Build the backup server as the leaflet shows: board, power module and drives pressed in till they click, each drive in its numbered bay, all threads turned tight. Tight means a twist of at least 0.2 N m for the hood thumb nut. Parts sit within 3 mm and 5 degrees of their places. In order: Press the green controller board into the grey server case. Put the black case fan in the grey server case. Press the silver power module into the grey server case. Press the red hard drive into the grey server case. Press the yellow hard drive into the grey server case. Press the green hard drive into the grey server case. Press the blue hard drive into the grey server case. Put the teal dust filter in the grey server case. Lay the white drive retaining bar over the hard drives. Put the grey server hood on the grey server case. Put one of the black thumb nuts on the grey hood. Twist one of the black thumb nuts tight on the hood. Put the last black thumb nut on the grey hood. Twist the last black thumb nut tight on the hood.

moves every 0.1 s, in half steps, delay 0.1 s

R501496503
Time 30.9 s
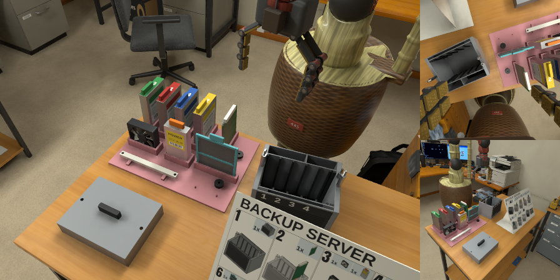C546 R534592382500600499424500565132e592479460

R503494490501506498500
R503490470504514497500
R506484447504522496500
R508480430506530492500
R509478422507534490500
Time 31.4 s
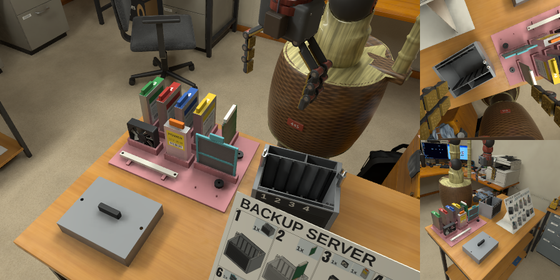C546 R536589374503600502433500574132e589480455

R510478420507536490500
R511476419505536489500
R510476420504536488500
R510476420504536488500
R511476419502536487500
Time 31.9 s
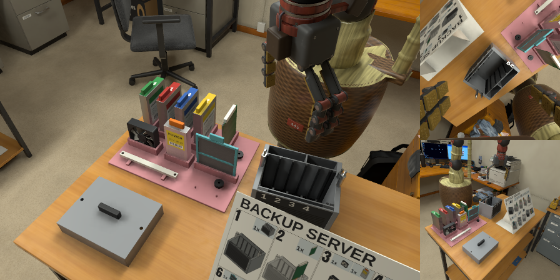C546 R538584351514599506461500592132e581486437

R512476417502536487500
R511476419500536487500
R511476419499536488500
R511476419499536488500
R511476419497536487500
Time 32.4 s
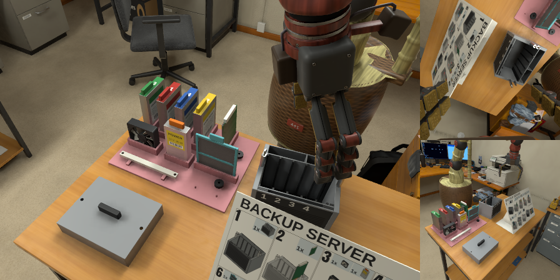C546 R542578328526597502494500600132e574495421

R509476418495536487500
R509476418495536487500
R510476416495536487500
R511478419493536488500
R511478423492534489500
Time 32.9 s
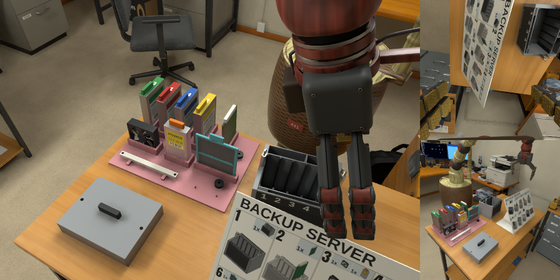C546 R544572304536593490528500596132e568507407

R509478437494528490500
R504484455495522493500
R501490476496514496500
R501492494
hold
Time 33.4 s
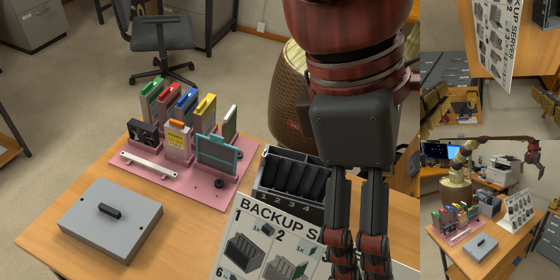C546 R546569290539590480546500589132e566514400

hold
hold
hold
hold
R499494506
R500494509
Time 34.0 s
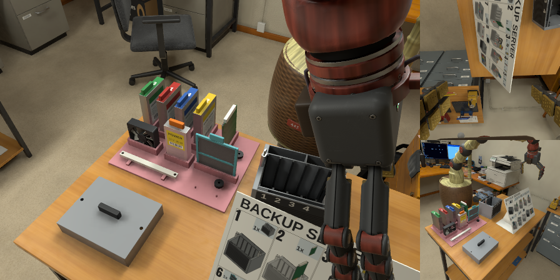C546 R546569290539590479546501589132e566514400

hold
hold
hold
R494506526501492503460
R487518554502480505460
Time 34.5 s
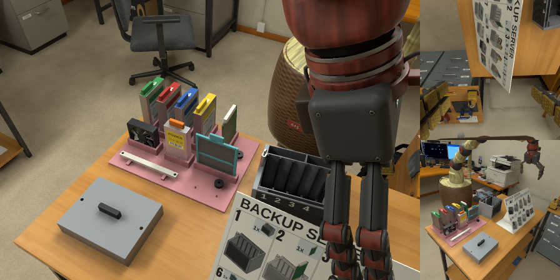C546 R546569291539590479546501589132e566513401

R483526581501472507460
R480534595503466508500
R477538600504464511500
R475540599505462512460
R475540599505462512460
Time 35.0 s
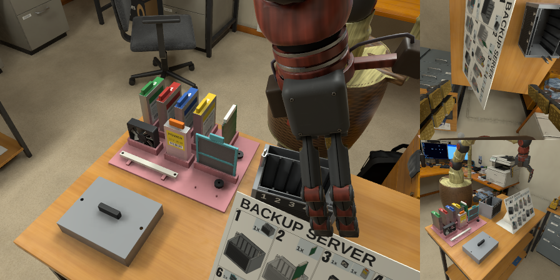C546 R541578311536593489522503598121e567504411

R477540600504462511460
R476540602503462513460
R475540601501462512460
R475540601501462512460
R475540601499464511460
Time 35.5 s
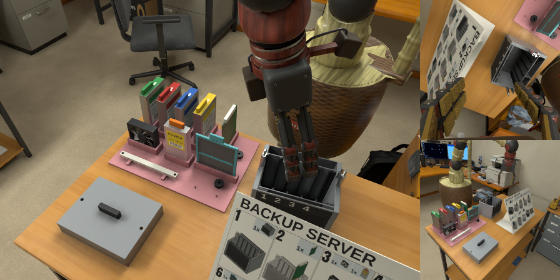C546 R535590337528596502487502599083e570496423

R475540599498464513461
R475540599498462513500
R475538599496462512500
R475538599497462510500
R475540599496462509500
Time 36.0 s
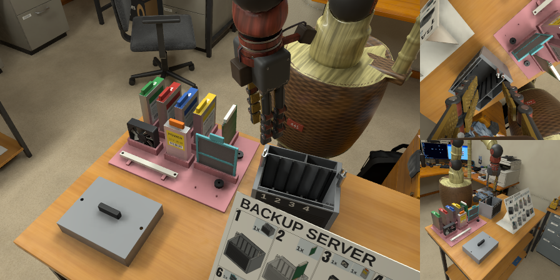C546 R528601363516599507454502589039e574489436

R475542597495462511500
R475540597493462510500
R476538598494464508500
R475540599494464508500
R476540598494464508500
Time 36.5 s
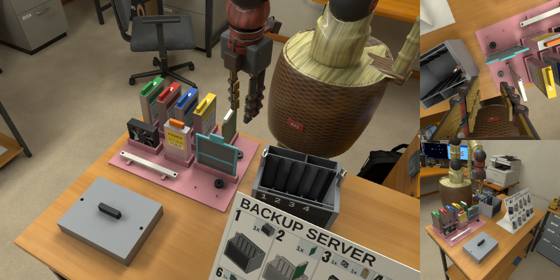C546 R521613389506600504426501567036e578486450

R479544588492466507500
R483548574493470505500
R489550544496482503500
R497544516
R500526500
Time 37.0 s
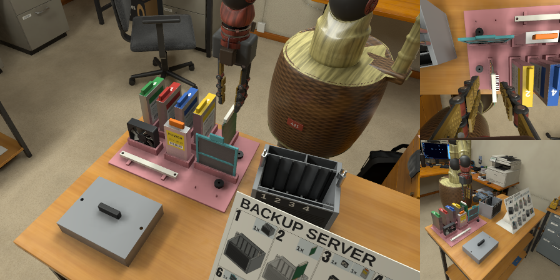C546 R516626410500600498410501544036e578486457

hold
hold
hold
hold
hold
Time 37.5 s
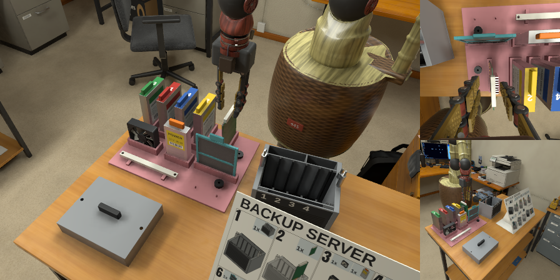C546 R516630410500600499410500544036e576487456

R500498500
hold
R502496501
R502496501
hold
hold
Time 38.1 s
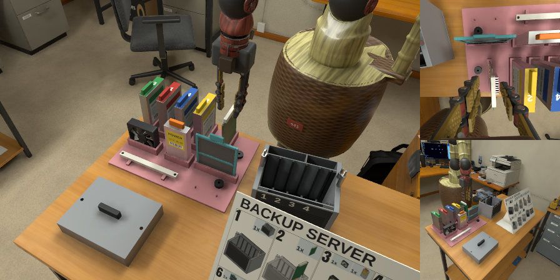C546 R516630410500600499410500544036e576487456

R502512501
R502526501
R501532503
R501530503
R503528504
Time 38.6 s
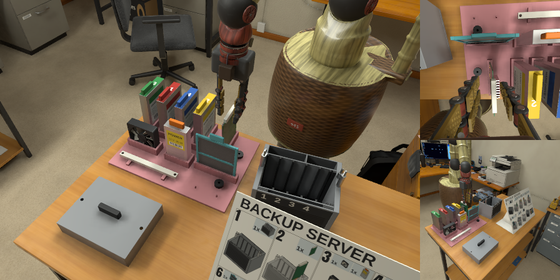C546 R516636410500600499410500544036e573489454

R503522504
R502512501
hold
hold
R501496503500500500464
hold
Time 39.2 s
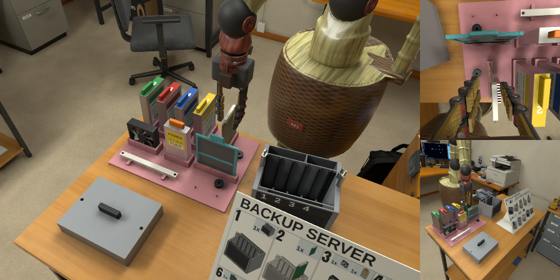C546 R516640410500600499410500544036e570491451

hold
hold
hold
hold
hold
hold
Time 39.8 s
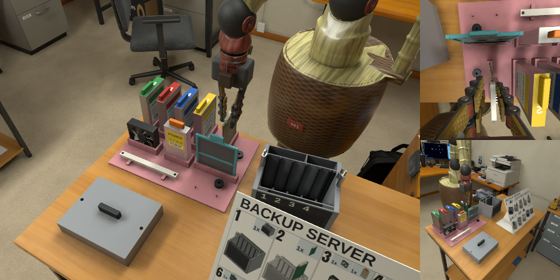C546 R516640410500600499410500544015e570491451

hold
hold
hold
hold
hold
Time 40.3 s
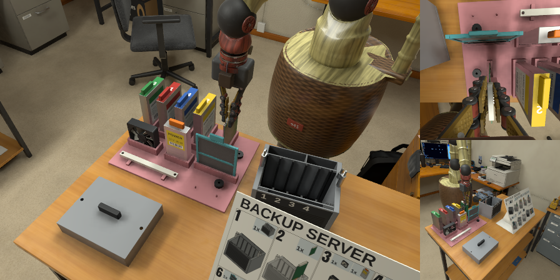C546 R516640410500600499410500544009e570491451

hold
R503496504
hold
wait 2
R502486501
R501474503
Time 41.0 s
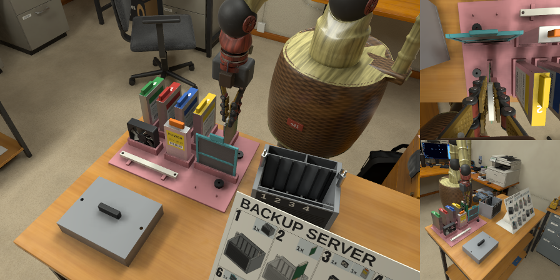C546 R517640410500600499410500544009e571491452

R501468503
R501468503
R502466501
R502462501
R502446501
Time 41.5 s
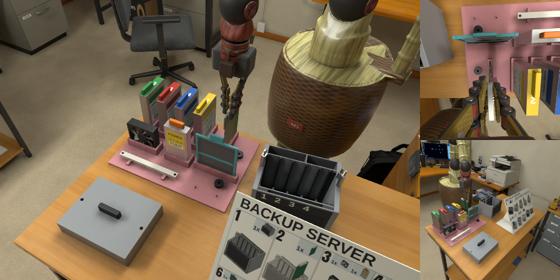C546 R517632410500600499410500544009e575488455

R504428497
R511410487
R520404478
R532406467500498500500
R543416454500496500500
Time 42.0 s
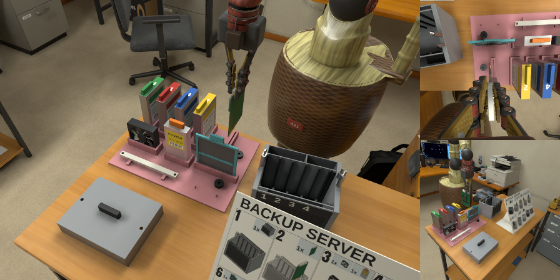C546 R520611406499600499410500544009e585482461

R552430443500496500500
R559442435501496498500
R561450430499496497500
R564456429499496497500
R566458430498496499500
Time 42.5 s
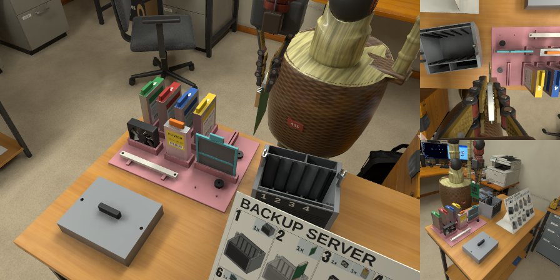C546 R535595389499600500409499541009e594479464

R565456432498496499500
R565456432499494497500
R564456429
R564458429499496497500
R564462429496496498500
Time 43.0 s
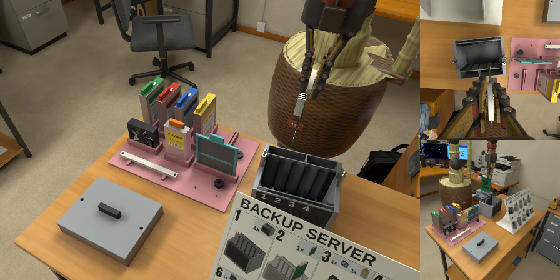C546 R553584370499600500407499537009e596479460

R567472428496494498500
R566488430
R557526439499496497500
R544560452
R527582473498498499500
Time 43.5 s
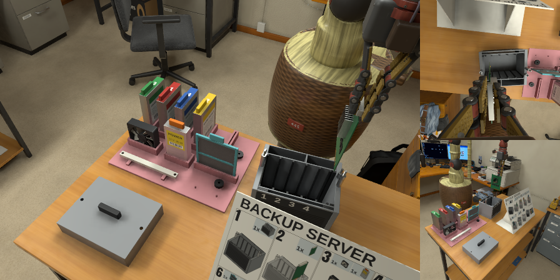C546 R569584352500600500406500533009e596480450

R511584492
R504568502
R500548504
R500524504
hold
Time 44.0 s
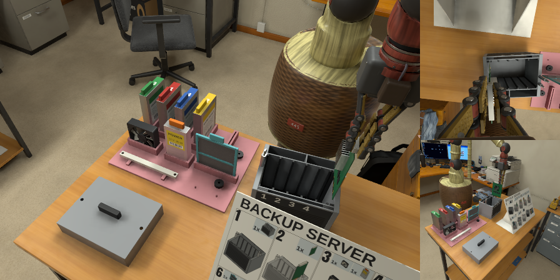C546 R572602349500600499406501533009e595484441

hold
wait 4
R498496504
hold
hold
hold
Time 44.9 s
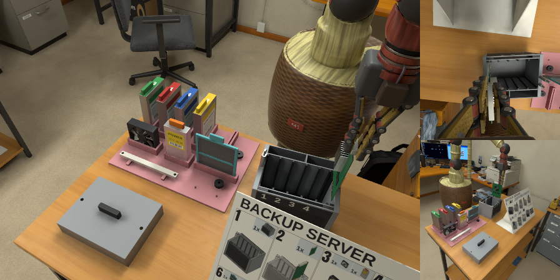C546 R572602349500600499406501533009e595484441

R499506502
R499516502
R499518502
R501512503
R500510504
R500510504
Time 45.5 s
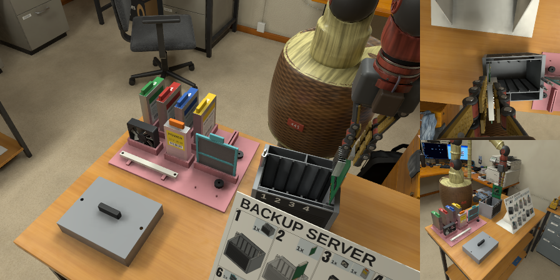C546 R571606349500600499406501533009e595485439

hold
hold
hold
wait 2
R500522504
R500550504
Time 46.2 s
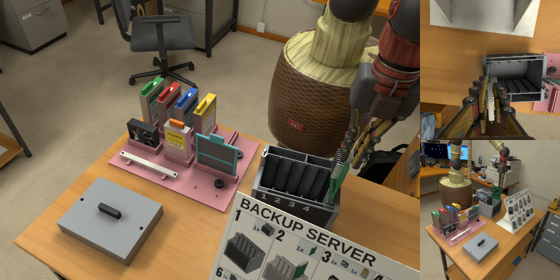C546 R571608349500600499406501533009e594486438

R499570502
R499574502
R501578503
R500572504
R500558504
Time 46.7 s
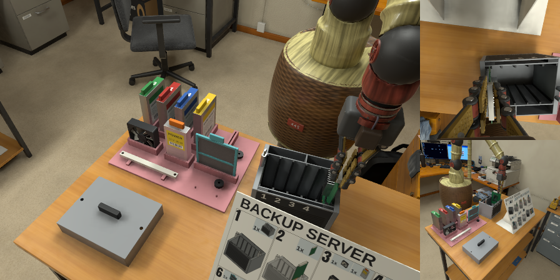C546 R571627349500600499406500533009e592492429

R501542503
R501532503
R500526504
R498522504
R500528504
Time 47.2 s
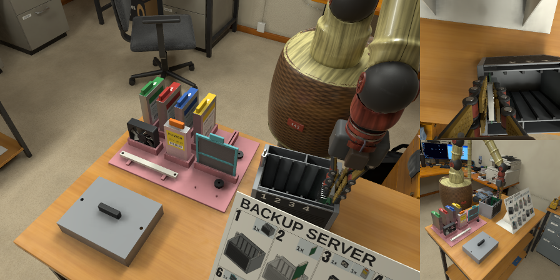C546 R571639349500600499406500533009e590496423

R500530504
hold
hold
R500510504
R500492504
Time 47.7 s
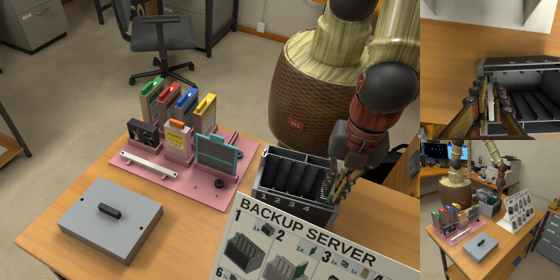C546 R571639349500600499406501533009e590497422

R500488504
hold
hold
R500488504500500500514
hold
